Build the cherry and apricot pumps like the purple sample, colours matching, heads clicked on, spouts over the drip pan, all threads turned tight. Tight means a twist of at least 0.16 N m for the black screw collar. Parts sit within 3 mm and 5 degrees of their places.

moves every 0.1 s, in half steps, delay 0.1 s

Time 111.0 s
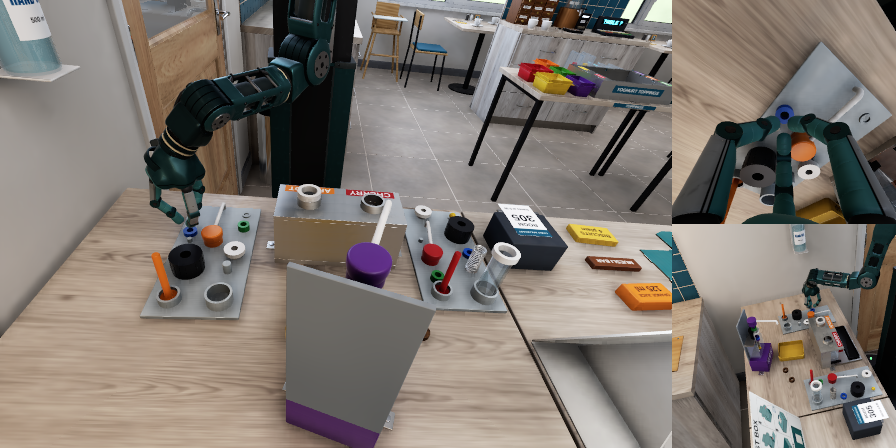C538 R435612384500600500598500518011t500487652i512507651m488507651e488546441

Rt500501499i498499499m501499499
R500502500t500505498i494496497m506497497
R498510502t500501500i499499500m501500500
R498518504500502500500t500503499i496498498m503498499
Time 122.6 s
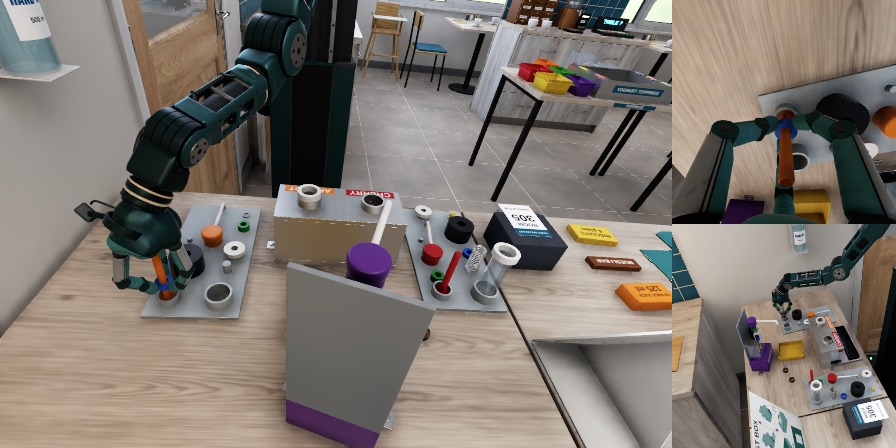C538 R439612340498600500565501576020t500484650i517510651m483510652e477534411

Ri472486482m529486481
Rt500517491i471486482m529486481
Ri471486482m529486481
R502502504i471486482m529486481
R502480500i471486482m529486481
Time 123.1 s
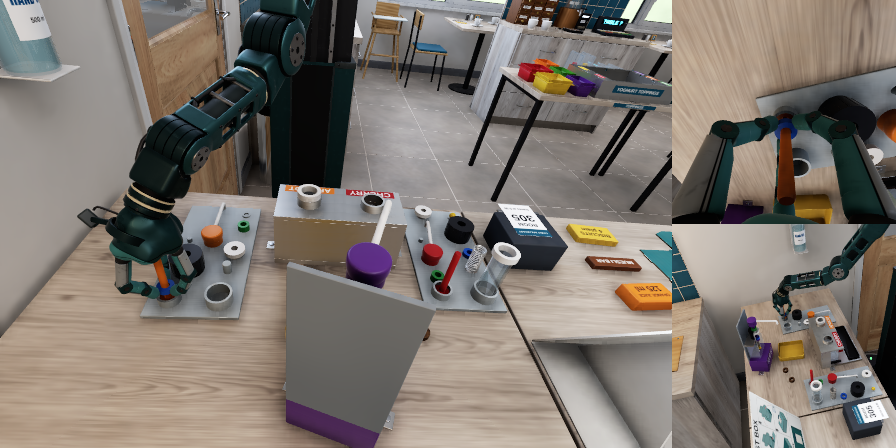C538 R439613340498600500565501576020t500484650i517510651m483510652e477533410

R511466505i471486482m530486481
R524466517i470486481m530486481
R542482534i470486481m530486480
R551492541i470486481m530486480
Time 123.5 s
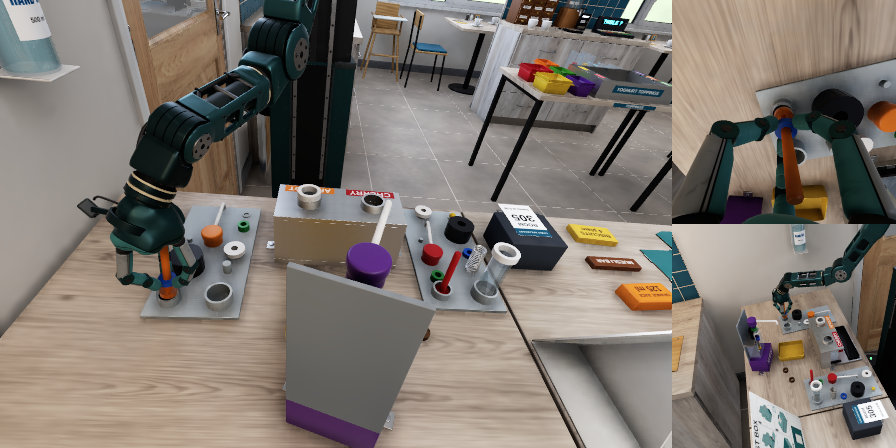C538 R441608342499600501565500576021t500484650i517510651m483510652e479536414

R553498540i470486481m531486480
R551504541i470486481m531486480
R540516532i470486481m531486480
R524536519i470487481m531487480
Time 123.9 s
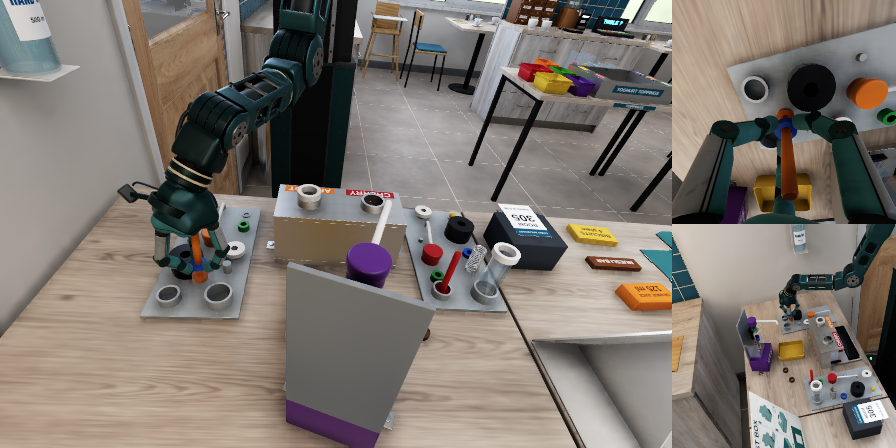C538 R452607350498600500565501576021t500484650i517510651m483510652e486542425

R511544507i470487481m531487480
R502540504i470487481m531487480
R502538504i470487482m531487480
R502542504i470487482m530487481
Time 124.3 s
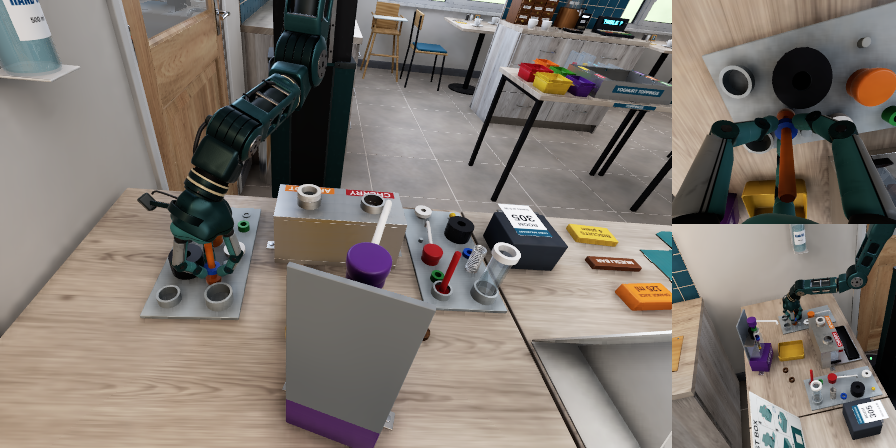C538 R455614352498600500565501576020t500484650i517510651m483510652e487542427

R505540506i470487482m530488481
R505538508i470487482m530488481
R505530508i470487482m530488481
R505528510t500518490i472484482m527484482
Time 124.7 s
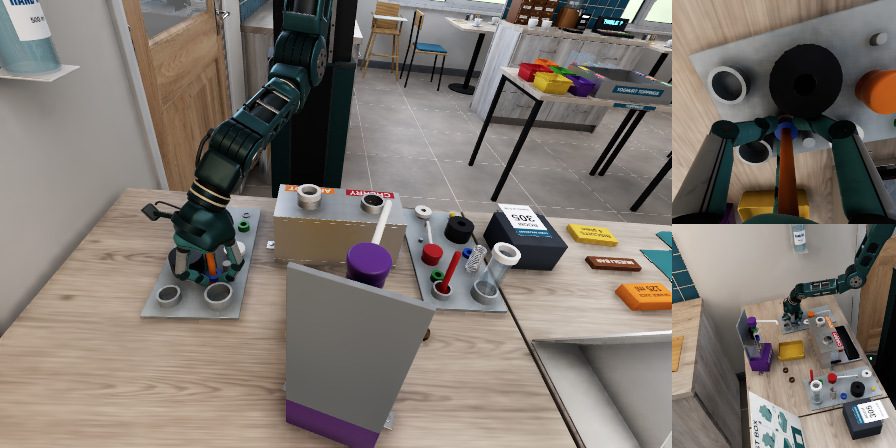C538 R455618352498600500565502576020t500484650i518510651m484509651e487542426

R505522508
R503512506
R502508504
hold
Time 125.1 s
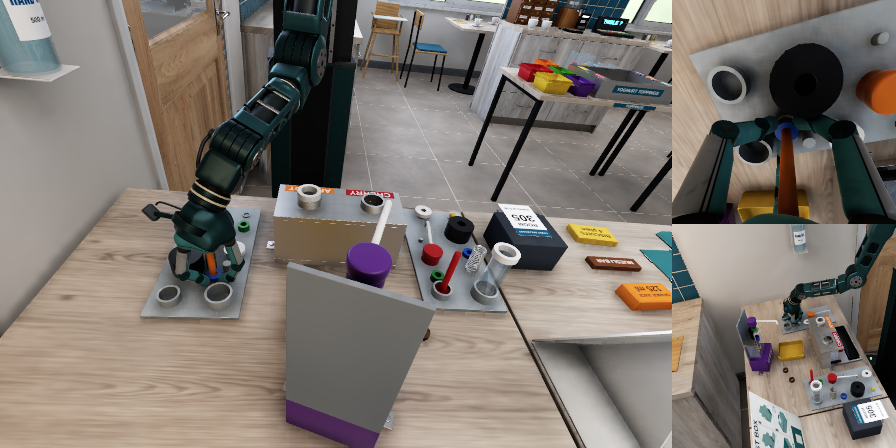C538 R455618352498600500565501576020t500484650i518510651m484509651e487542426

hold
R503506506t500514493i478487488m521488488
R500502504t500505498i492495497m508496497
Rt500499500i501500500m499500500
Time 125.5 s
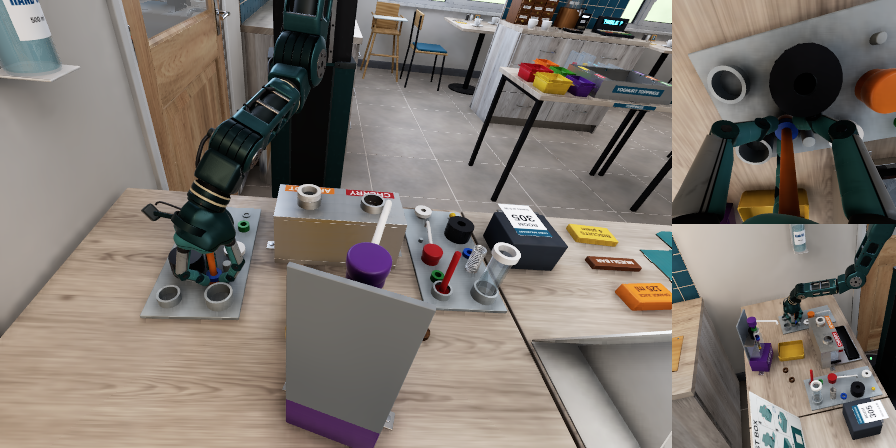C538 R455618352498600500565501576020t500484650i518510652m484510651e487542426

Rt500499500
Rt500498499i501501499m499500499
R500500504t500498500i501501500m499501500
R500486502i501501500m499501500
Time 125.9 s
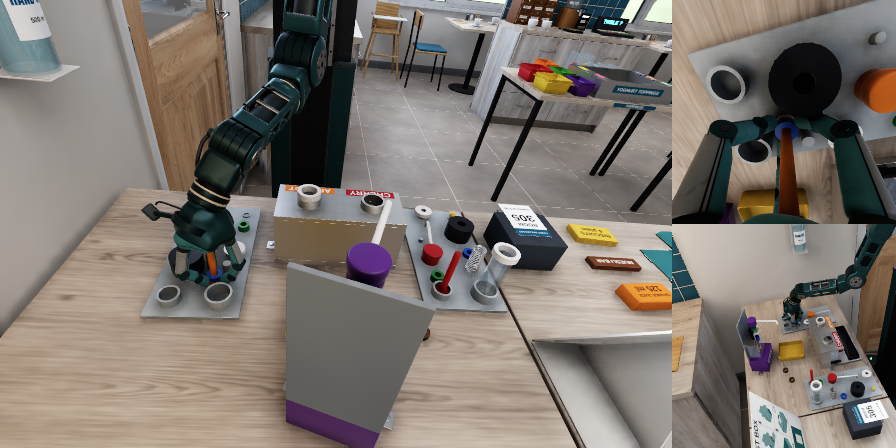C538 R455618353499600501565500576025t500482651i520511652m481511652e487542426

R500470500t500499500
R500454500498500498500
R500448500t500498501m499501500
R498454500500500498500t500496501
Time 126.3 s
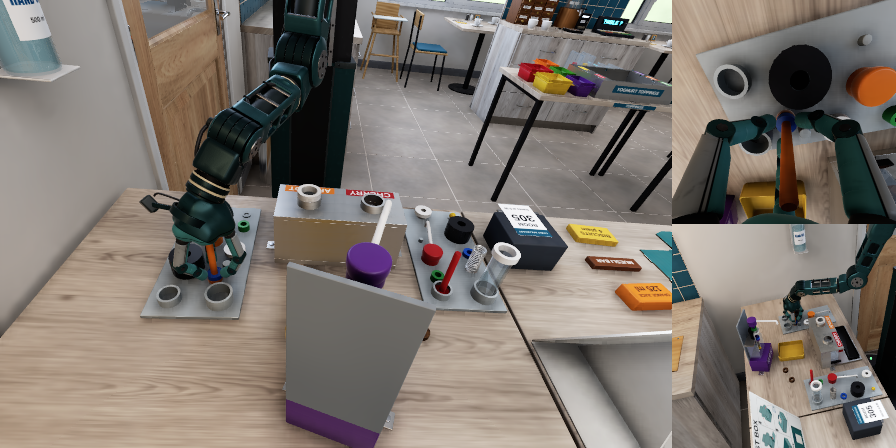C538 R456613353499600500565501576028t500480650i521512652m480511652e488543428

R498464500t500496501i501501500m498501500
R500480500t500497501
Rt500498501m499501501
hold
